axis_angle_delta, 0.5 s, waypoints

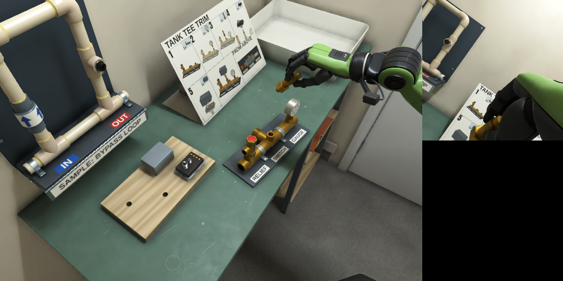R 564 -212 287, 57 -4 -82, 82 -6 57, 8, tips 15 36 124, 24 59 125, 6 59 125, -10 43 56. Base. Camera 446 409 773, 32 -56 -77, -88 -48 -1

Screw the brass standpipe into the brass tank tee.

position: 3.0 0.0 -11.3; rotation: 0.08 0.99 -0.13 33.0; gripper: 0.0; thumb: 0.1 1.5 -0.5; index: -0.1 -0.7 -0.3; middle: 0.0 -0.7 -0.3; ring: 0.0 -0.1 0.1
base: 0.0 0.0 -0.1
